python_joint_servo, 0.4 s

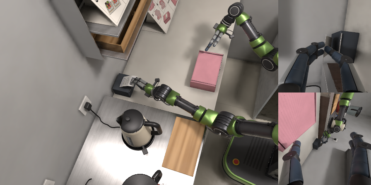R joints 25 19 102 41 -111 -98, 571 -234 194, 18 95 -27, -29 32 90, 126, tips 0 -76 146, 12 74 147, -12 74 147. L joints -6 35 60 5 -51 -4, 884 124 129, 98 -16 -10, -11 -2 -99, 0, tips 0 7 147, 12 -8 148, -12 -8 147. Torso joints 575. Base. Camera 345 642 1386, 34 -33 -88, -86 -48 -16
right.servo_j([0.440, 0.337, 1.781, 0.708, -1.929, -1.702])
right.gripper.move(0.126)
right.move_thumb(0.000, -0.076, 0.146)
right.move_index(0.012, 0.074, 0.147)
right.move_middle(-0.012, 0.074, 0.147)
left.servo_j([-0.102, 0.617, 1.040, 0.080, -0.885, -0.067])
left.gripper.move(0.000)
left.move_thumb(0.000, 0.007, 0.147)
left.move_index(0.012, -0.008, 0.148)
left.move_middle(-0.012, -0.008, 0.147)
torso.move(0.575)
base.move(0.000, 0.000, 0.000)

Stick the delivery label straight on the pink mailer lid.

right.servo_j([0.440, 0.337, 1.780, 0.707, -1.928, -1.702])
right.move_thumb(0.000, -0.075, 0.146)
left.servo_j([-0.203, 0.391, 1.538, -0.017, -1.157, 0.070])
left.move_thumb(0.000, -0.006, 0.140)
left.move_index(0.012, 0.001, 0.143)
left.move_middle(-0.012, 0.001, 0.143)
